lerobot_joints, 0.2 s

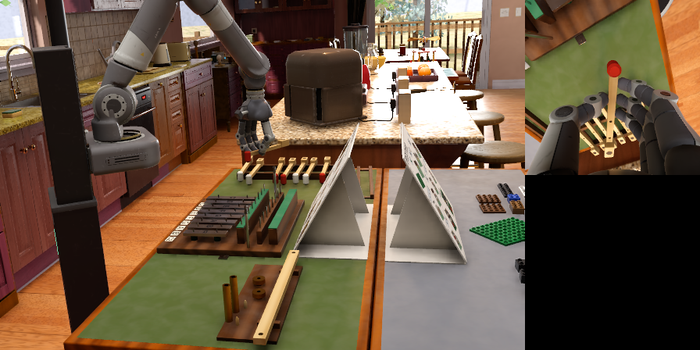R joints 12 26 24 117 -24 46 -110, 528 86 154, 0 5 -100, -46 89 4, 10, tips 0 -18 176, 30 16 178, 0 15 178, -30 15 178. Torso joints 788. Base. Camera -164 -1785 627, 34 90 -27, 93 -37 -6
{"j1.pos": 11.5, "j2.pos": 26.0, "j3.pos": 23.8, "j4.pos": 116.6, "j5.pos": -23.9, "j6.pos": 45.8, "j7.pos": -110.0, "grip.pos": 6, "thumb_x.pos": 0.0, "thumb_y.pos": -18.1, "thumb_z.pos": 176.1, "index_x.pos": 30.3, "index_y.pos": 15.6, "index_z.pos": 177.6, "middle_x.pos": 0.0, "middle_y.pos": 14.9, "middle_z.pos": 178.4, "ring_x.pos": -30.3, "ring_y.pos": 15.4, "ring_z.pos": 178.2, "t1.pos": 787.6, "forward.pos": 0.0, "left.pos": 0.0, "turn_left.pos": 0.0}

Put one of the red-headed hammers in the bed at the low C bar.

{"j1.pos": 13.8, "j2.pos": 22.2, "j3.pos": 22.6, "j4.pos": 120.1, "j5.pos": -21.0, "j6.pos": 45.2, "j7.pos": -106.2, "grip.pos": 0, "thumb_x.pos": 0.0, "thumb_y.pos": -11.0, "thumb_z.pos": 173.3, "index_x.pos": 30.3, "index_y.pos": 13.8, "index_z.pos": 177.0, "middle_x.pos": 0.0, "middle_y.pos": 10.4, "middle_z.pos": 177.2, "ring_x.pos": -30.3, "ring_y.pos": 12.9, "ring_z.pos": 177.6, "t1.pos": 787.6, "forward.pos": 0.0, "left.pos": 0.0, "turn_left.pos": 0.0}
